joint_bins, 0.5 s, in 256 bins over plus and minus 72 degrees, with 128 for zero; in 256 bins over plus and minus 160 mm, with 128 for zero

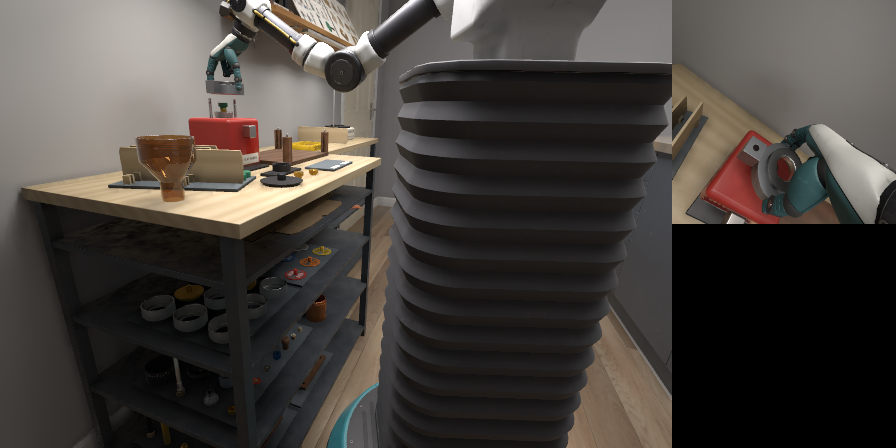R joints 47 24 78 11 -89 12, 606 -438 1080, -1 1 -100, 93 -35 -1, 75, tips 16 2 125, 24 92 126, 6 93 125, -10 42 56, -22 42 51. Torso joints 417. Base. Camera 256 624 1025, 2 -95 -32, -100 -3 2

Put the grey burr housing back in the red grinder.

132 127 118 126 134 126 161 128 128 128 128 128 128 128 128 128 128 128 128 128 128 128 128 128 128 128
